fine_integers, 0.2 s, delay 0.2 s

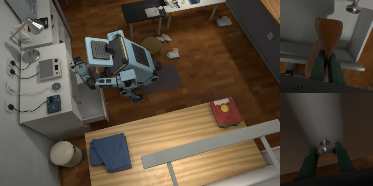R 404 -162 374, 91 0 -42, 0 -100 -1, 34. L 561 -111 636, 0 -9 -100, 0 -100 9, 9. Base. Camera 208 1154 2414, -10 -43 -90, -97 23 -1
40395,-16236,37446,-26362,140,-16894,3417,56122,-11134,63636,30487,21,44,935,0,0,0

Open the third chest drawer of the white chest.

40143,-16118,37454,-26454,248,-16851,24,56136,-13615,61979,30174,-100,152,514,-1,8,-1
